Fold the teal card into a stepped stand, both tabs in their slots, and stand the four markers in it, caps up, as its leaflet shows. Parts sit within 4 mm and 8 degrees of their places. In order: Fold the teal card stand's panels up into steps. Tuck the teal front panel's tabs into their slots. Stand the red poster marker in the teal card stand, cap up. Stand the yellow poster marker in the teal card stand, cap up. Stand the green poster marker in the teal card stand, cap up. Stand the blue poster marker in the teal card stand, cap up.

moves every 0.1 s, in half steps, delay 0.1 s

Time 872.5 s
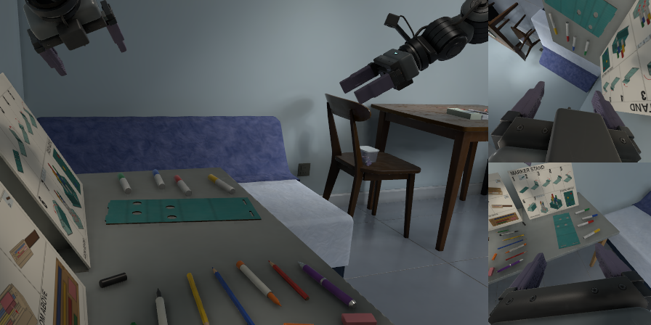C515 R555523487417555497491492599094e670434494 L436510441505556582412541478094e485446336

hold
B501500502
B502499506
B504498512
B506497519
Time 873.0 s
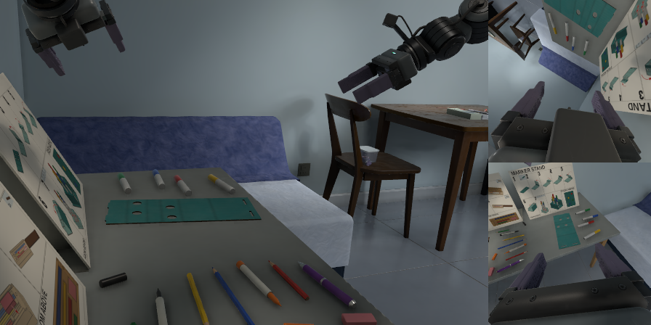C515 R554523488417555495489492599094e668434497 L435510439504556583412541476094e486446336

B509496526
B511495532
B513494537
B515494542
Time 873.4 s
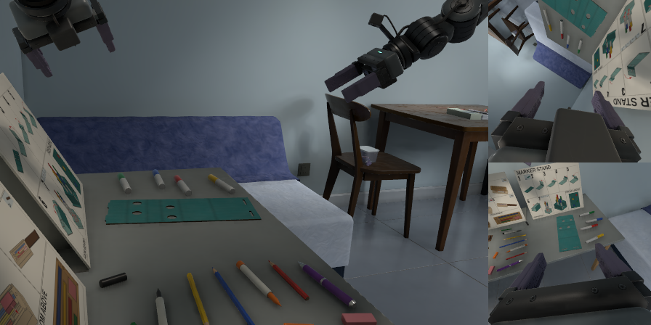C515 R546523490417555487480492598094e659434510 L432510430496556583415541468094e493446332

B517493548
B518493553
B520492558
B522491562
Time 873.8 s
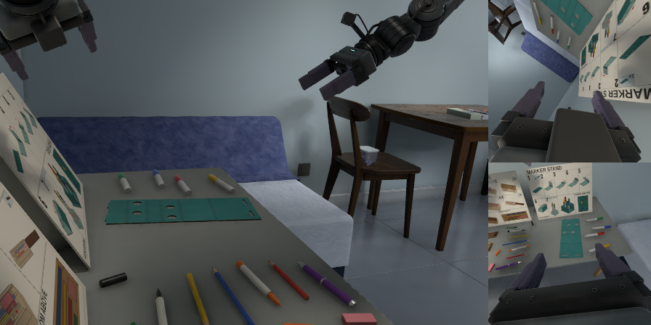C515 R532523492421555474464492593094e640434529 L429510415483556581421541455094e505446328

B523491566
B524491570
B526490574
B527489577
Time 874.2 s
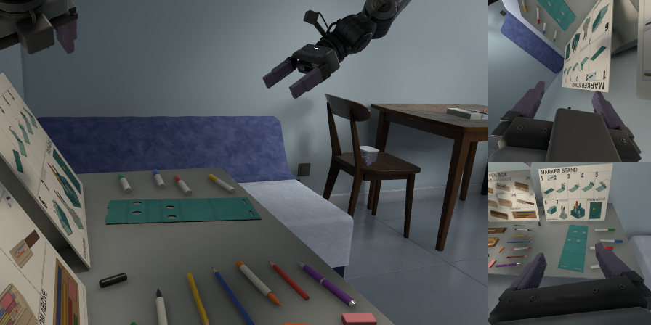C515 R513523491428555458445492583094e611434551 L429510394466556575432541439094e521446325

B527489579
B528490580
B529490582
B529489583
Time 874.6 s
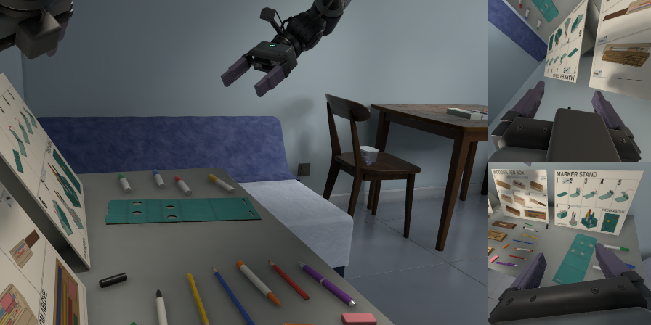C515 R492523485440555442426492567094e572434567 L435510370449556565449541424094e541446326

B529488584
B529489584
B529489583
B529489582
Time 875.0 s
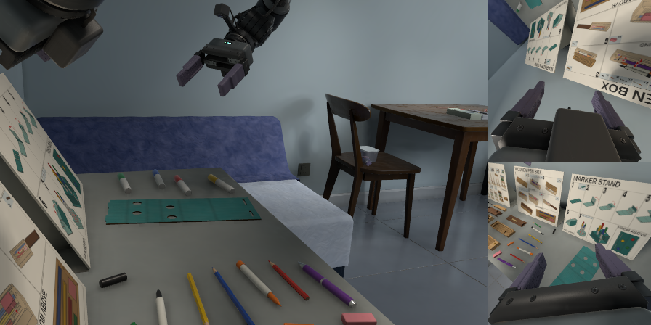C515 R473523474457555428412492546094e529434573 L447510348434556549470541414094e561446332

B529489581
B528489580
B527490577
B526490574
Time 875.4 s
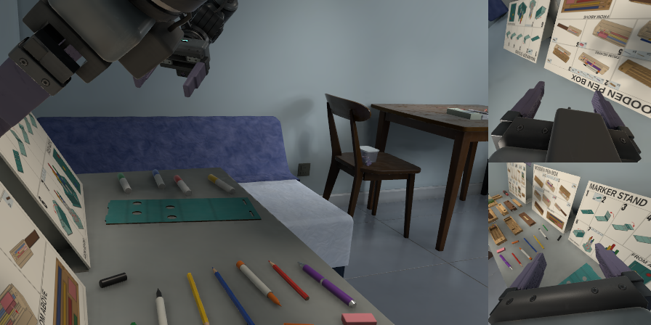C515 R457523458476555420403492523094e488434569 L463510330424556532492541409094e577446343

B525490571
B523491568
B522492564
B520492559
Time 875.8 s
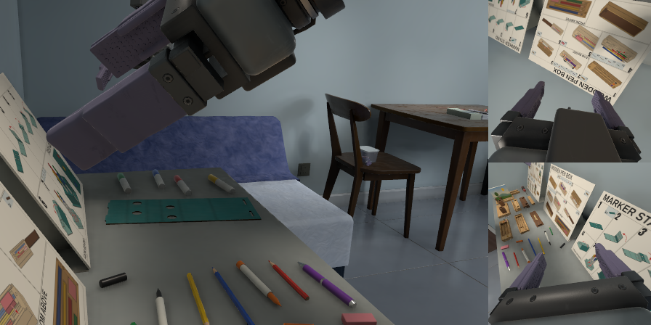C515 R448523443493555417400492502094e454434557 L480510318419556515512541410094e589446355

B519492554
B517493549
B515494544
B513494539
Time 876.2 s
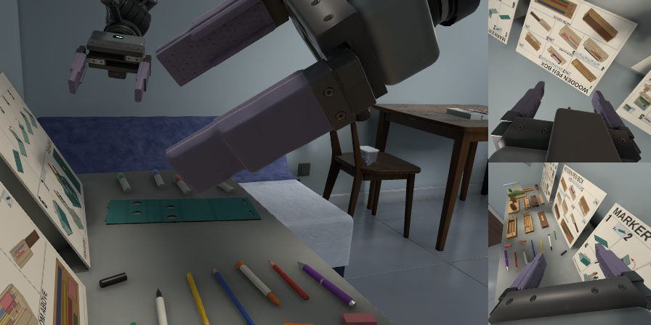C515 R442523430506555417401492487094e432434544 L493510312417556502525541412094e596446365

B511495533
B509496527
B507497521
B505497515
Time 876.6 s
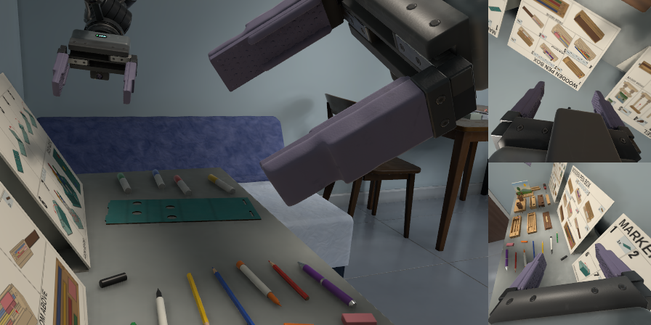C515 R441523423513555418403492479094e420434535 L502510310417556495533541415094e599446371

B503498508
hold
hold
hold
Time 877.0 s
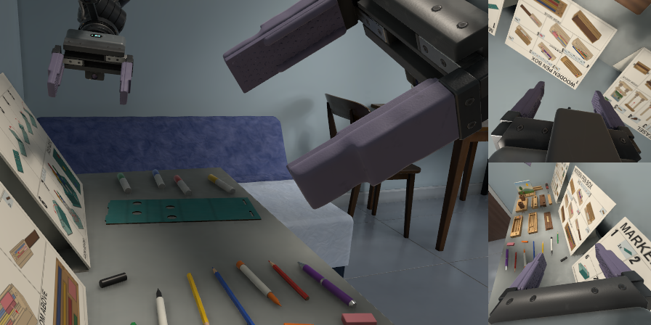C515 R440523422515555418403492477094e418434534 L503510310418556494534541415094e599446372

R500508500e500508500 L500508500e500508500
R500522500e500522500 L500522500e500522500
R500538500e500536500 L500536500e500536500
R500548500e502544498 L500546500e498542500
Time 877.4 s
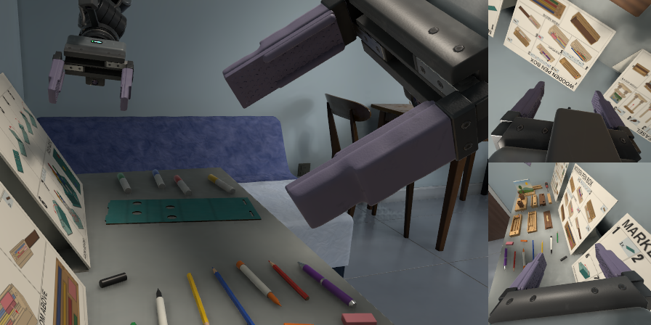C515 R440528422515555418403492477094e418439534 L503515310418556494534541415094e599451372

R500548500e502546498 L500550500e498542498
R500544500e500544498 L500546500e498542500
R500540500e500540500 L500540500e500542500
R500528500e498534504 L500528500e504538502
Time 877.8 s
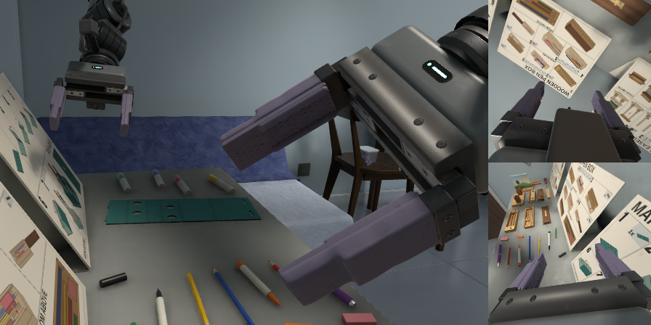C515 R440539422515555418403492477094e418448533 L503526310418556494534541415094e599460372

R500512500e498518504 L500512500e504522500
hold
hold
hold
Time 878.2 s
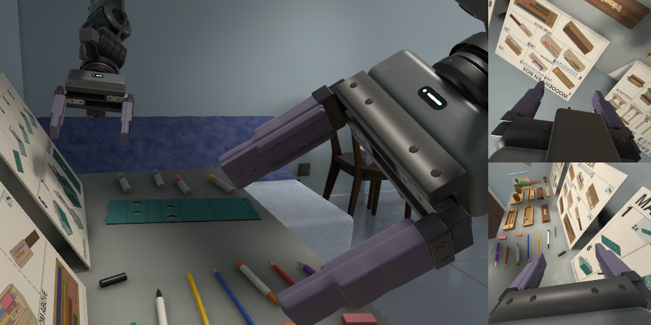C515 R440540422515555418403492477094e418451534 L503527310418556494534541415094e600463372

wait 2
R500502500
R500504500502504496500
R500506500506506490500
R500508500508510486500
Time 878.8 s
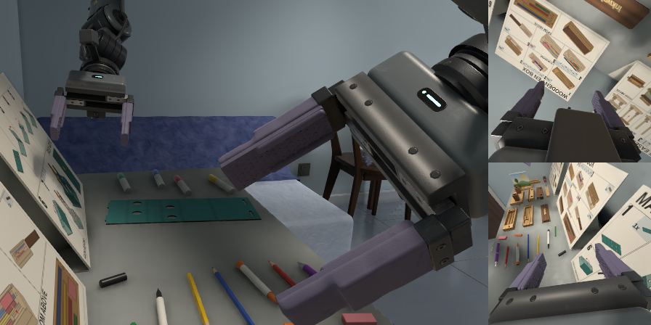C515 R440541422514556418402494479094e418451534 L503527310418556494534541415094e599463372

R498512500510514482500
R500516500512516476500
R500516500514520474500e508512500
R500520502518524470500e510514502
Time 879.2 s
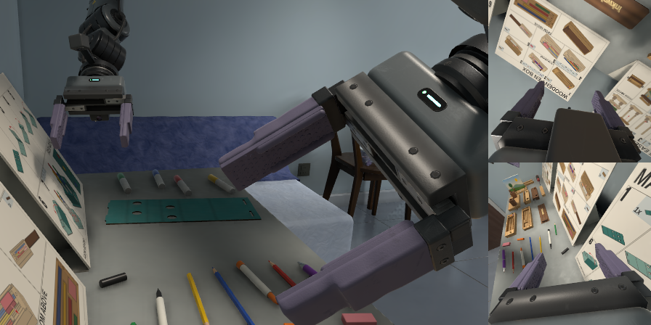C515 R440543422515560421401511490094e419453533 L503527310418556494534541415094e599463372

R500522506520528466500e510514500
R498522506520532464500e510512498
R498524508522536462500e510514498
R498526510526538460500e512516498
